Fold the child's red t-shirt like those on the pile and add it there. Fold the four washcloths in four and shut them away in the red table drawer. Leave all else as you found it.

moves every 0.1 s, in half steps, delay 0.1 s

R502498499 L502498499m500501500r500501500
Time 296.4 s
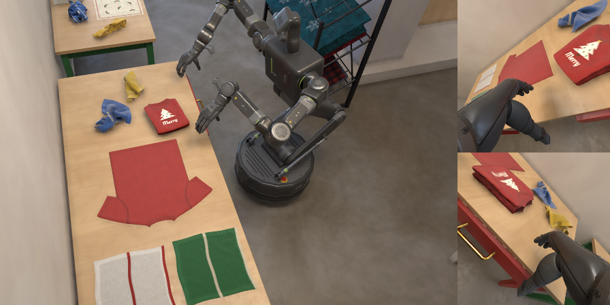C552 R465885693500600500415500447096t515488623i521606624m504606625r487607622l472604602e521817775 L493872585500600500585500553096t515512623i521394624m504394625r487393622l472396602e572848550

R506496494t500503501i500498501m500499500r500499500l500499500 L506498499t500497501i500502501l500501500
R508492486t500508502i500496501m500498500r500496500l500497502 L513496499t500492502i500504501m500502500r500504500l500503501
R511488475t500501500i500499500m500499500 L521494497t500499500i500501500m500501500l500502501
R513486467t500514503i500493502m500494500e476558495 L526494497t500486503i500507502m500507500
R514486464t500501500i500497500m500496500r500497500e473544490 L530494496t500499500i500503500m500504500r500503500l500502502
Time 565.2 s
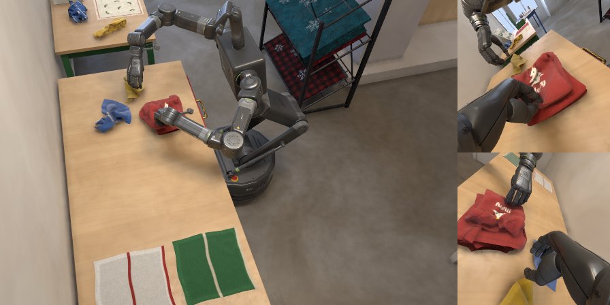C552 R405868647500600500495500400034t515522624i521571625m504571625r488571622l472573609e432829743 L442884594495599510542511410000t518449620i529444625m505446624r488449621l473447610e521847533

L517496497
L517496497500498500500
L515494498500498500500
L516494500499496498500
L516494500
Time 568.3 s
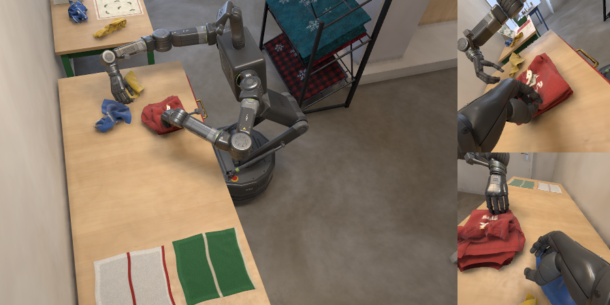C552 R393878632547588502504500400034t515522624i521571625m504571625r488571622l472573609e430838699 L450885593495599510546511412000t518449620i529444625m505446624r488449621l473447610e529846531

hold
R504498500505504501500m500501500r500501500l500501500
R506498494510510501500t500499500 L501498502
R509498488515516503500m500501500
R512498484520520502500i500501500m500501500r500501500l500501500
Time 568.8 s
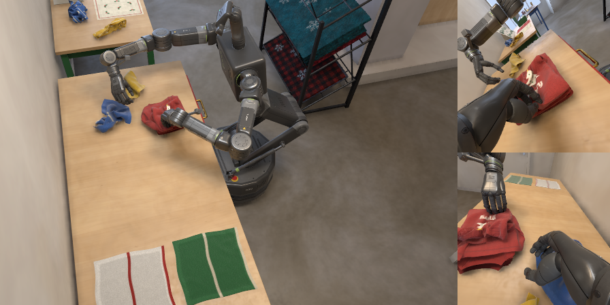C552 R394878631547588504500505400034t515522624i521571625m504572625r488572622l472574609e430837699 L450885592495599510546511412000t518449620i529444625m505446624r488449621l473447610e529846531

R512498484523522503500t500499500
R512498484523522503500t500499500i500501500m500501500r500501500l501501500
R512500484524522505500
R512500484524522505500t500499500i500501500m500501500r500501500l500501500
R512502484525524504500l500501500
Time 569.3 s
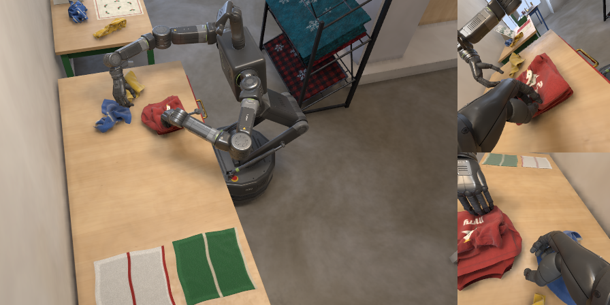C552 R396879626546588513482524405037t515521624i521573625m504573625r488573622l473575609e430834700 L450885592495599510546511412000t518449620i529444625m505446624r488449621l473447610e529846531

R513502486524524502500t500499500i500501500m500501500r500501500
R513502486523522503500t500499500l500501500e507478473
R511502487523522503500t500498500i500501500m500501500r500501500l500501500
R511502487524522505500t500499500
R511504487525522504500t500499500i500501500m500501500r500501500l500501500
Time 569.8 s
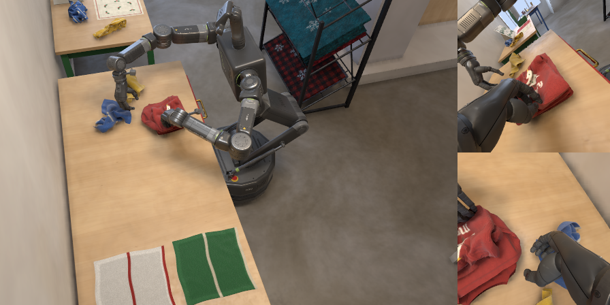C552 R399880622548585523461543419040t515519624i521574625m504574625r488575622l472576609e432828693 L450885592495599510546511412000t518449620i529444625m505446624r488449621l473447610e529846531

R512506488524522502500t500499500l500501500
R510504489523522503500i500501500m500501500r500501500l500501500
R508504490523522503500l500501500
R510504489524522505500t500499500i500501500m500501500r500501500l500501500
R510506489525524504500e526514445
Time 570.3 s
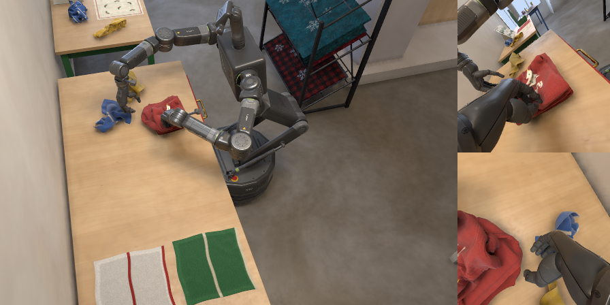C552 R401881619551581530446557438042t515519624i521575625m504575625r487576622l472578609e436827683 L450885592495599510546511412000t518449620i529444625m505446624r488449621l473447610e529846531

R511508491523522503500t500499500i500501500m500501500r500501500l500501500e526520441
R511510491522522501500e534522436
R509508492520518502500
R510514494513512502500
R513518495505504501500
